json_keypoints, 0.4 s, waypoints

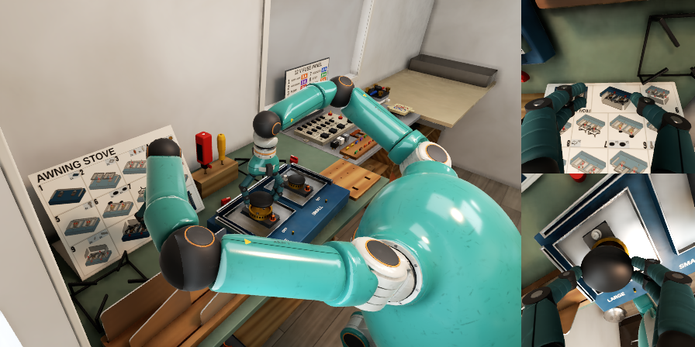R 464 20 143, 1 1 -100, -56 -83 -1, 68, tips 0 -45 146, 12 39 146, -12 40 146. L 620 264 153, 29 -9 -95, 22 97 -2, 63, tips 0 41 146, 12 -39 147, -12 -39 147. Base. Camera 47 699 752, 44 -71 -55, -83 -56 5
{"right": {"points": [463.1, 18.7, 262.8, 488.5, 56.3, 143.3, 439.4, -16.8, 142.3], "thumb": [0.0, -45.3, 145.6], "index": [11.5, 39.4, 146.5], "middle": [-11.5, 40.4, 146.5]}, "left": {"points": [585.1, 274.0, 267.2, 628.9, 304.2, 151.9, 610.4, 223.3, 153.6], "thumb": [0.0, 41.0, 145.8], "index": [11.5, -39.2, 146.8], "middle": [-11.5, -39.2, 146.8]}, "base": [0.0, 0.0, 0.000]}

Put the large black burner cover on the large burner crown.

{"right": {"points": [465.9, 11.7, 228.6, 487.2, 43.1, 109.0, 446.2, -17.7, 108.2], "thumb": [0.0, -31.0, 144.6], "index": [11.5, 28.6, 145.4], "middle": [-11.5, 27.4, 145.2]}, "left": {"points": [585.2, 272.8, 266.6, 629.1, 303.5, 151.3, 610.6, 221.8, 153.0], "thumb": [0.0, 41.0, 145.9], "index": [11.5, -40.0, 146.8], "middle": [-11.5, -40.0, 146.8]}}
